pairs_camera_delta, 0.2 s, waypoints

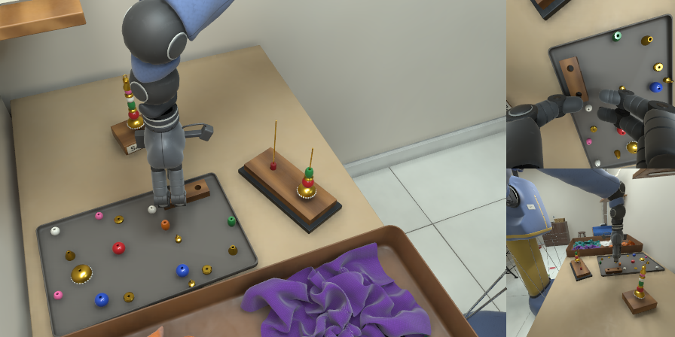R -156 38 955, -1 67 74, 9 74 -67, 21, tips 0 -23 159, 15 21 160, -15 21 160. Base. Camera 820, 1 -66 -75

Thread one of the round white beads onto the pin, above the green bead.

position x=-38 y=+16 z=+16 rotation rx=+0.4 ry=+1.3 rz=+2.1 grip=-1 thumb thumb_x=+0 thumb_y=+0 thumb_z=+0 index index_x=+0 index_y=+0 index_z=+0 middle middle_x=+0 middle_y=-1 middle_z=+0 | base forward=+0 left=+0 turn_left=+0.0
